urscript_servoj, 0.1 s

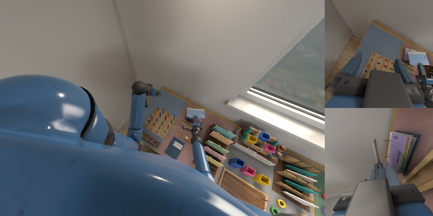R joints -22 -2 71 54 10 30, 575 -50 877, 94 22 -26, -21 -21 -95, 2. L joints 15 2 129 9 -97 -3, 510 300 1084, 57 0 -82, 13 -99 9, 94. Torso joints 785. Base. Camera 92 29 1695, 47 22 -86, 43 -90 0
servoj([-0.3843, -0.0321, 1.2309, 0.9341, 0.1807, 0.5282]) # right
rq_move(250) # right
servoj([0.2703, 0.0372, 2.2479, 0.1527, -1.6977, -0.0501]) # left
rq_move(0) # left
set_torso([0.785])
set_base([0.000, 0.000, 0.0000])

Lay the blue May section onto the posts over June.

servoj([-0.4357, 0.0920, 1.0206, 1.0183, 0.3693, 0.6545]) # right
rq_move(255) # right
servoj([0.2704, 0.0362, 2.2494, 0.1533, -1.6977, -0.0502]) # left
set_base([0.000, 0.000, 0.0002])
